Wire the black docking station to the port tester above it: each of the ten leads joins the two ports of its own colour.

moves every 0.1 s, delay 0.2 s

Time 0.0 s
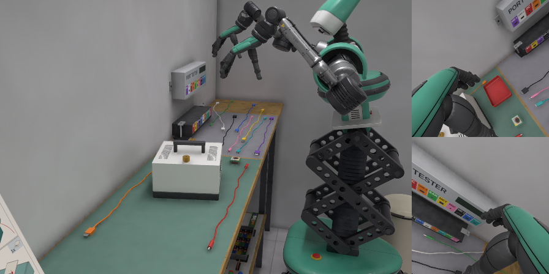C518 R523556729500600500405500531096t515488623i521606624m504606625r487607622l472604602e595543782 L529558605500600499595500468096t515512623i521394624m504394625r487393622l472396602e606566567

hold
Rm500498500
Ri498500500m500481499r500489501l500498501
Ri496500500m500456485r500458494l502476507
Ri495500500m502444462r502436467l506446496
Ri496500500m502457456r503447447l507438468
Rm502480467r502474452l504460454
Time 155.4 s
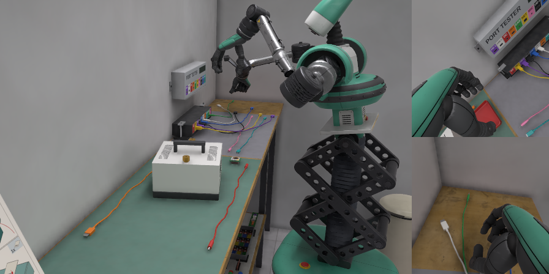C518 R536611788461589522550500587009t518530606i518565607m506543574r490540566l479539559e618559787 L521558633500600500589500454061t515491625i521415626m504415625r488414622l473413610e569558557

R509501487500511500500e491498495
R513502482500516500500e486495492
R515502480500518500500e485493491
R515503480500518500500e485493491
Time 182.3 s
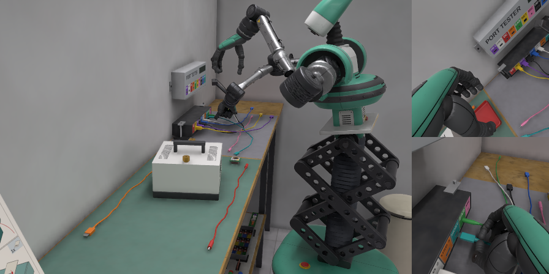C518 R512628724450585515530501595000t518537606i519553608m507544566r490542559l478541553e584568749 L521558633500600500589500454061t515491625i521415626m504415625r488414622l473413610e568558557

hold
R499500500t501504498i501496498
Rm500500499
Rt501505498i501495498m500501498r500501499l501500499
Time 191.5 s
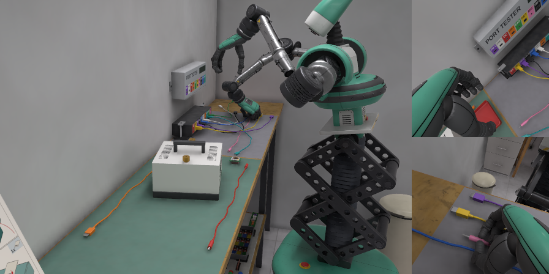C518 R556636752506589545597506475000t518536606i519554608m506544568r490540561l479540554e593554765 L521558633500600500589500454061t515491625i521415626m504415625r488414622l473413610e569558557

hold
Rm500500497r500501498l500501498
hold
R500498500
R500494500m500501498r499501499l500501499
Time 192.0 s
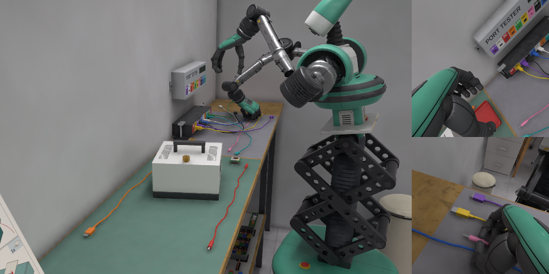C518 R556636752506589545597506475000t518536606i519554608m506544565r491541558l479540552e593554765 L521558633500600500589500454061t515491625i521415626m504415625r488414622l473413610e569558557

R500490500t500505498i501495497
R500489500t500503499i501497498m500501499r499501499l500501500
R500490500t500502499m500500502r500501500l500500501
R500492500r500501501l500500502
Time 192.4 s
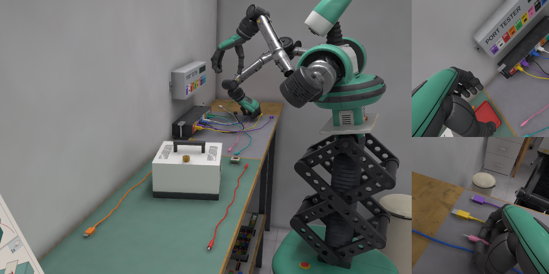C518 R556632752506589545597506475000t518536606i519554608m506545563r490542557l478541551e593552766 L521558633500600500589500454061t515491625i521415626m504415625r488414622l473413610e569558557

R500495500m500499503r500500502
Ri500497499l501499502
hold
hold
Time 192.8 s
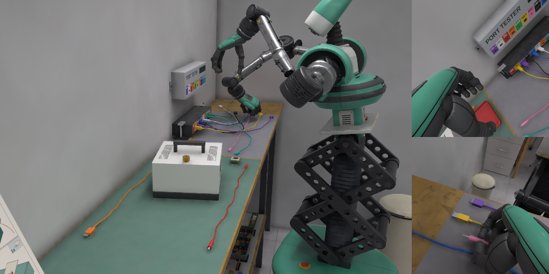C518 R556630752506589545597506475000t518535606i519554608m506544566r490542558l478541553e594551766 L521558633500600500589500454061t515491625i521415626m504415625r488414622l473413610e569558557

R502494499t500503499
R503488498500498500500t500504499i501496498
R499484497500492501500
R494483495500487501500l500501499
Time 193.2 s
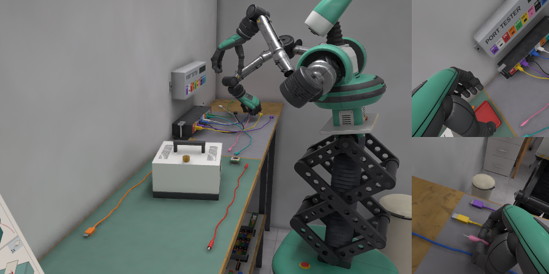C518 R557628752505589545597506476000t518536606i519554608m506544566r490542559l479540554e594549767 L520558633500600500589500454061t515491625i521415626m504415625r488414622l473413610e569558557

R490485493501484501500r500500499
R488489493501482501500m500500499
R487492494500481501500
R487494495500482501500
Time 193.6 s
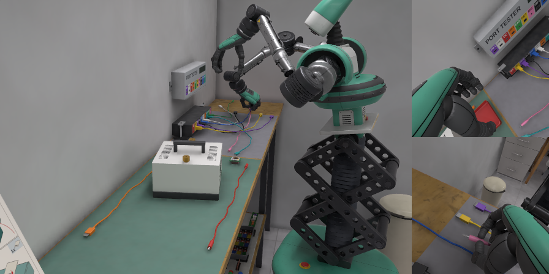C518 R553622750494589546600508498000t518536607i519554608m506544566r490542558l478541553e593545764 L521558633500600500589500454061t515491625i521415626m504415625r488414622l473413610e569558557

R487495495500482501500
R487495494500482501500
R486496494499482502500e498492494
R486497495499482502500e499492495
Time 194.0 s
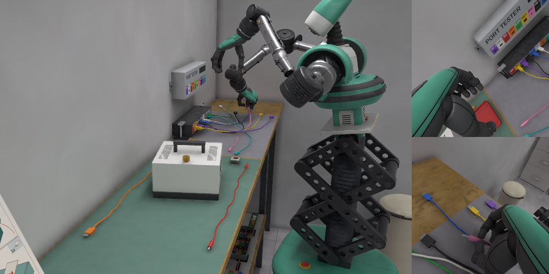C518 R546620747481589542597509524000t518536607i519554608m506544565r490542558l478541553e592542762 L521558633500600500589500454061t515491625i521415626m504415625r488414622l473413610e569558557

R487497495500481502500e500493497
R487498495500481501500e499494496
R486500495499482501500
R486500495499482501500
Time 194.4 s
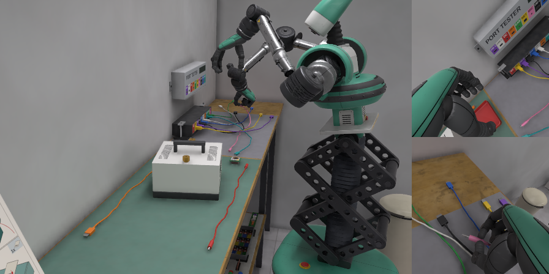C518 R540619745469589534586512549000t518536607i519554608m506544565r490542558l478541553e592540760 L521558633500600500589500454061t515491625i521415626m504415625r488414622l473413610e569558557

R487501495499482501500
R487502495499482501500
R486503495499482501500
R486504495499481501500e502504505
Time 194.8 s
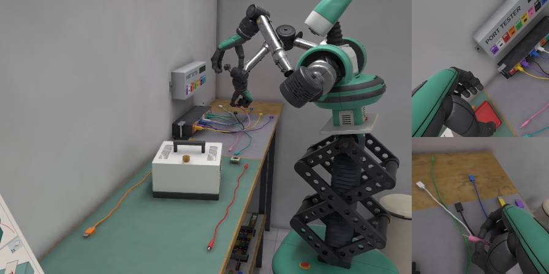C518 R534620742460589523571514569000t518536607i519554608m506544565r490542558l478541553e592538760 L521558633500600500589500454061t515491625i521415626m504415625r488414622l473413610e568558557

R486503495499481501500e503507508
R486504495499482501500e504507509
R486506495499482501500e502504505
R483506496499482501500
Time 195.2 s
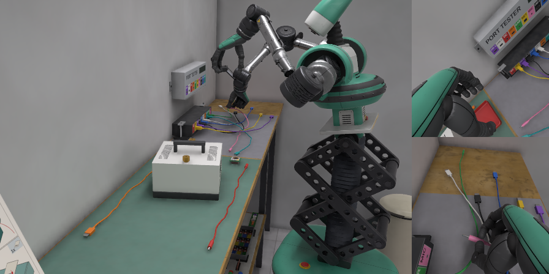C518 R528621740455588511550515586000t518536607i519554608m506544565r490542558l478541553e593540762 L521558633500600500589500454061t515491625i521415626m504415625r488414622l473413610e569558557

R480510498499485501500
R478514500499488501500
R481514501499493500500t501505498i501495497r500501499
R487510502t501505497i501494496m500501499l500500499e497512499
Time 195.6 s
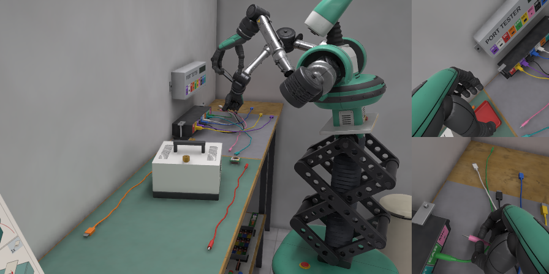C518 R519626738453588499529517594000t518536607i519554608m506544565r490542558l478541553e592543762 L521558633500600500589500454061t515491625i521415626m504415625r488414622l473413610e568558557

R494506502t501505498i501495497m500501498r500501498e499510501
R498502501500500501500t500504498i500496497m500501499r500500499
hold
R501499500m500500501r500500501l501500501
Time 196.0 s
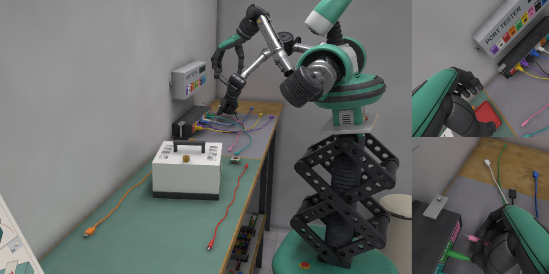C518 R516629739453588497527517595000t518536606i519554608m506545564r490543557l478541552e591546762 L521558633500600500589500454061t515491625i521415626m504415625r488414622l473413610e569558557

Ri501496498
hold
hold
R498499500500499500500
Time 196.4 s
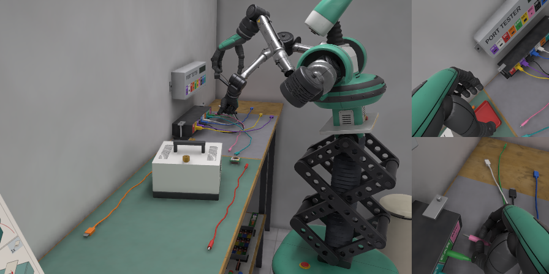C518 R516629739452588497527518595000t518536606i519554608m506545564r490543558l479541552e592546762 L521558633500600500589500454061t515491625i521415626m504415625r488414622l473413610e569558557

R496499500500497499500e501505503
R496499500500496499500e501508504
R497500501500497499500e501508504
R498499500
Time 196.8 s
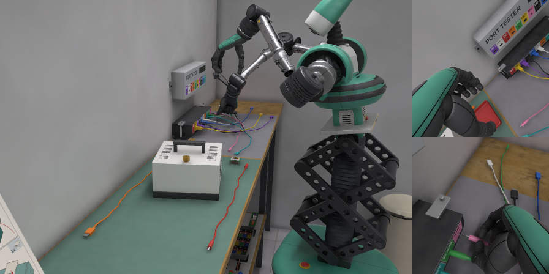C518 R515628739453588496524517596000t518536606i519554608m506545564r490543558l479541553e592548763 L521558633500600500589500454061t515491625i521415626m504415625r488414622l473413610e569558557

hold
hold
hold
R499500501499500499500
